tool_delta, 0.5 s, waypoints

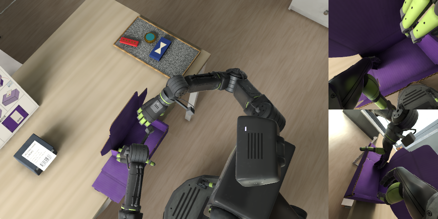R -1 1418 611, -19 98 11, -73 -6 -68, 21, tips 15 29 125, 21 64 125, 4 65 125, -13 65 121, -28 67 109. L -45 1489 472, 38 92 -5, 81 -36 -46, 96, tips 15 26 115, 21 -119 116, 5 -118 118, -17 -123 112, -29 -116 93. Base. Camera 2306, 4 91 42, 100 -4 0

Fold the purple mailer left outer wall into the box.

R515535502514524548499t500500500i500500500m500500500r500499500l500500500 L498498510495502501500t500499499i500500500m488486496r521501498l501500500 B500500500
